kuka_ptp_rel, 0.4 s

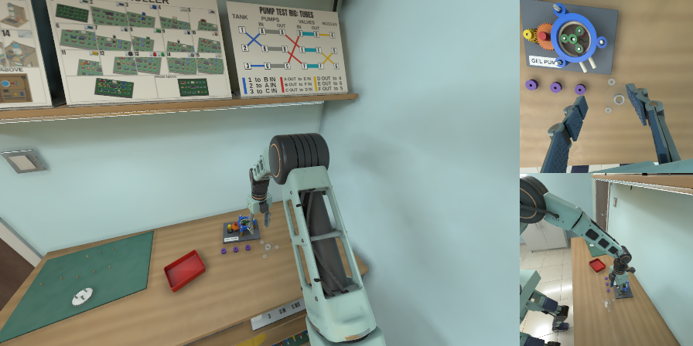R joints -9 43 2 89 -2 48 -15, 574 100 900, 0 0 -100, 45 -89 0, 68. Torso joints 376. Base. Camera 10 130 1535, 85 -5 -52, -6 -100 0

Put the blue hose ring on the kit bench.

PTP_REL {A1 -0.41, A2 8.85, A3 7.32, A4 -18.84, A5 -6.77, A6 10.64, A7 -23.14}
GRIP(101.8)
